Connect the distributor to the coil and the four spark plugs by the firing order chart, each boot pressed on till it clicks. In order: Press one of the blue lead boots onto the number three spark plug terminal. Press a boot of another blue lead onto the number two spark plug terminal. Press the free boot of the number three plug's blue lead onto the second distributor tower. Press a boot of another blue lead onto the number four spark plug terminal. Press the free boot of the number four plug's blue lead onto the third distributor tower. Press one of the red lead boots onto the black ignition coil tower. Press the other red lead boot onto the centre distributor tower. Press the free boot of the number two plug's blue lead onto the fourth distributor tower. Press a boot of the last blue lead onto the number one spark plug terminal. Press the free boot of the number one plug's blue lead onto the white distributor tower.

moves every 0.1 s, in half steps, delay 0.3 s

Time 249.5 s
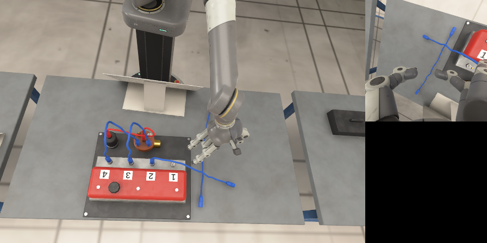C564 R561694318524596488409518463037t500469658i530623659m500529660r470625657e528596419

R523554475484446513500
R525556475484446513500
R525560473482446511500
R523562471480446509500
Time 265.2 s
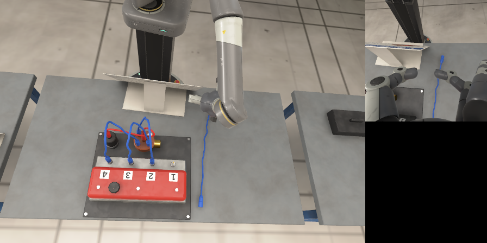C564 R551704374494577564599512494037t500469658i530624657m500529660r470625657e537609416

R534590549484514487500
R512586550478510487500
R496584546476504489500e544492555
R489582542476502491500e542502549
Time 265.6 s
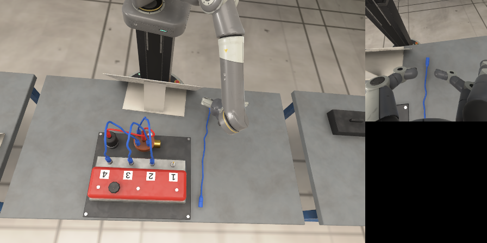C564 R566722382508577564598506481037t500469658i530625657m500529660r470625657e544614419

R489572532482500495500e531510533
R491558520488500496500e521516515
R494544512e514516508
R498532506496500498500
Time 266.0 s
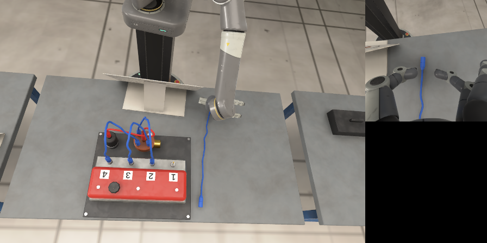C564 R566741391516585550597495477037t500469658i530625657m500529660r470625657e552615428

R500516504
R500504502
hold
hold
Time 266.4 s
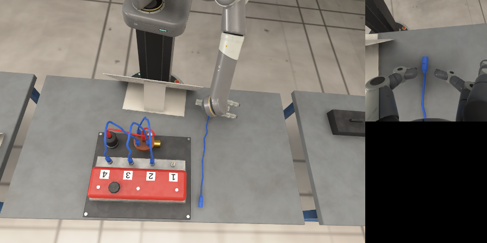C564 R565750393517587547597493478037t500469658i530625657m500529660r470625657e554618429

hold
R500512502
R502526504
R502534504500502500500
R502532504
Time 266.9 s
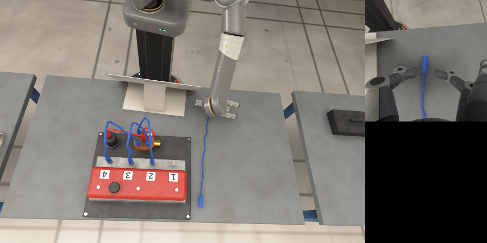C564 R565750394517587546597493478037t500469658i530625657m500529660r470625657e554618429

R500528506
R500520504
R500512502
hold
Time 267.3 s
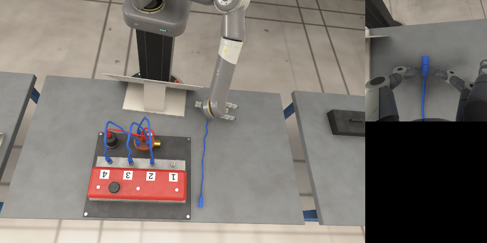C564 R566757395518587547597493477037t500469658i530625657m500529660r470625657e555623427

R500500500
hold
Rt500504500m500496500
Rt500505500m500495500
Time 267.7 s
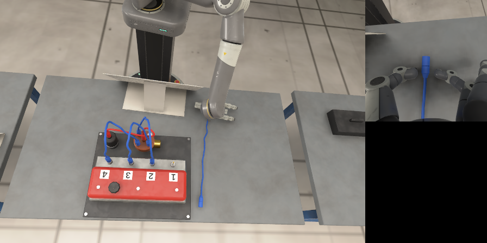C564 R566759395518587546597493477037t500469658i530625657m500529660r470625657e555624427

Rm500495500
Rt500503500m500495500
Rt500503500m500495500
Rm500495500
Rt500503500m500495500
Rt500503500m500495500
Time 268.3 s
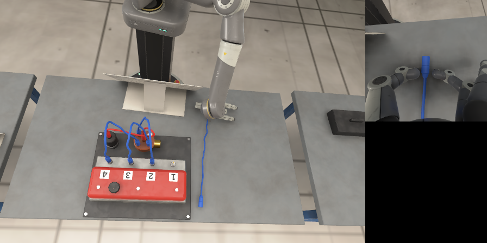C564 R566760395518587546597493477026t500473658i530625657m500523660r470625657e555624427

Rt500504500m500495500
Rt500504500m500495500
Rt500504500m500498500
Rt500504497i500497502m500491495r500497503
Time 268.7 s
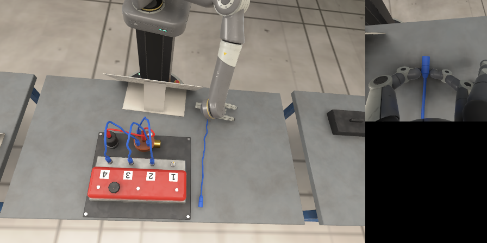C564 R566760395518587546597493477017t500476658i530625657m500517660r470625657e555624427

Rt500510493i500493506m500482488r500493506
Rt500515490i500493506m500474481r500493506
Rt500515491i500492506m500475483r500492506
Rt500516491i500492506m500473482r500492506
